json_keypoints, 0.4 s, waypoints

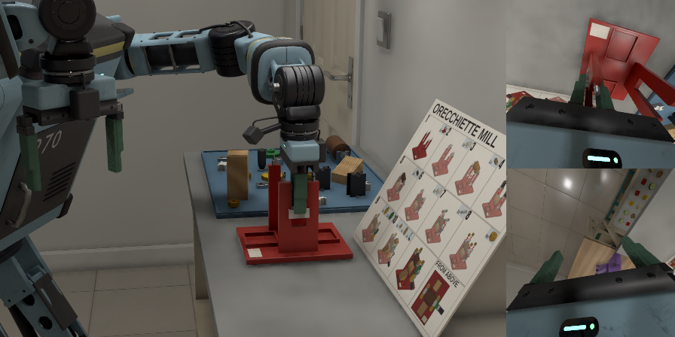R 383 -401 254, 0 0 -100, 48 88 0, 110. L 586 -18 102, 0 0 -100, -44 90 0, 18. Base. Camera 907 -1251 543, -30 91 -28, 95 31 -1
{"right": {"points": [383.2, -400.3, 373.5, 352.3, -457.9, 253.8, 414.2, -343.6, 253.3]}, "left": {"points": [585.3, -18.7, 222.4, 577.5, -1.2, 102.4, 594.3, -35.6, 102.4]}, "base": [0.0, 0.0, 0.000]}

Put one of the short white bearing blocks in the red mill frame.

{"right": {"points": [382.9, -400.4, 373.4, 351.9, -458.0, 253.6, 413.8, -343.7, 253.1]}, "left": {"points": [584.5, -19.3, 209.8, 574.1, 3.6, 89.8, 596.1, -41.6, 89.8]}, "base": [-0.2, 0.0, 0.000]}
